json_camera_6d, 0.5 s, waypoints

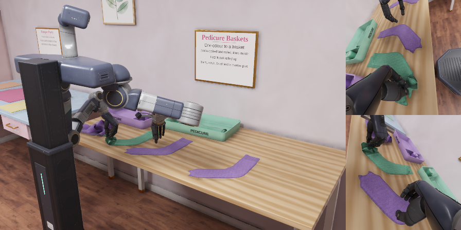R -92 129 1685, 2 94 33, -13 -32 94, 35, tips 15 22 124, 21 72 125, 4 71 125, -12 71 121, -28 74 109. L -375 121 1842, -23 93 29, -97 -23 -4, 0, tips 15 -39 126, 21 -52 126, 4 -51 126, -13 -47 122, -28 -49 109. Base. Camera 751, -2 -95 -32
{"right": {"position": [-0.092, 0.129, 1.685], "rotation": [-0.992, 0.058, -0.114, -0.126, -0.323, 0.938], "gripper": 0.035, "thumb": [0.015, 0.022, 0.124], "index": [0.021, 0.072, 0.125], "middle": [0.004, 0.071, 0.125], "ring": [-0.012, 0.071, 0.121], "little": [-0.028, 0.074, 0.109]}, "left": {"position": [-0.375, 0.121, 1.842], "rotation": [-0.027, 0.291, -0.956, -0.972, -0.232, -0.043], "gripper": 0.000, "thumb": [0.015, -0.039, 0.126], "index": [0.021, -0.052, 0.126], "middle": [0.004, -0.051, 0.126], "ring": [-0.013, -0.047, 0.122], "little": [-0.028, -0.049, 0.109]}, "base": [0.000, 0.000, 0.000]}

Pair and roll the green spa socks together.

{"right": {"position": [-0.091, 0.129, 1.685], "rotation": [-0.992, 0.058, -0.114, -0.126, -0.323, 0.938], "gripper": 0.035, "thumb": [0.015, 0.022, 0.124], "index": [0.021, 0.073, 0.124], "middle": [0.004, 0.072, 0.125], "ring": [-0.013, 0.071, 0.122], "little": [-0.028, 0.074, 0.109]}, "left": {"position": [-0.360, 0.118, 1.841], "rotation": [-0.022, 0.294, -0.956, -0.941, -0.328, -0.080], "gripper": 0.000, "thumb": [0.017, -0.067, 0.114], "index": [0.020, -0.037, 0.120], "middle": [0.005, -0.043, 0.122], "ring": [-0.013, -0.047, 0.122], "little": [-0.028, -0.050, 0.109]}, "base": [0.000, 0.000, 0.000]}
